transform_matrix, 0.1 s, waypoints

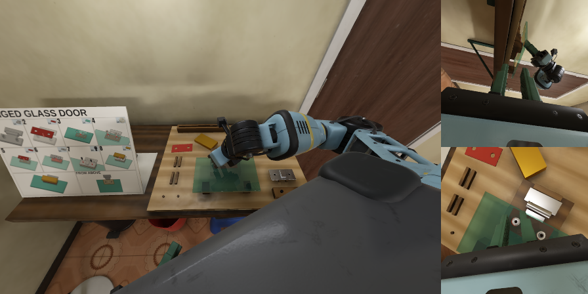R 453 -175 942, 49 13 -86, 24 -97 -1, 20. L 268 45 886, 64 -77 0, 1 1 100, 24. Base. Head -27 48. Camera 157 -36 1365, 60 -30 -74, -45 -89 0
right matrix: 0.835 0.242 0.495 0.453 0.205 -0.970 0.128 -0.175 0.511 -0.005 -0.859 0.942; gripper: 0.020
left matrix: 0.769 0.005 0.639 0.268 0.639 0.009 -0.769 0.045 -0.010 1.000 0.004 0.886; gripper: 0.024
base: 0.000 0.000 0.000
head: -0.470 0.836

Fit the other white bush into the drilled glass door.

right matrix: 0.835 0.245 0.493 0.453 0.207 -0.969 0.131 -0.175 0.511 -0.007 -0.860 0.946; gripper: 0.007
left matrix: 0.769 0.005 0.639 0.269 0.639 0.009 -0.769 0.045 -0.010 1.000 0.004 0.886
base: 0.000 0.000 0.001
head: -0.468 0.836
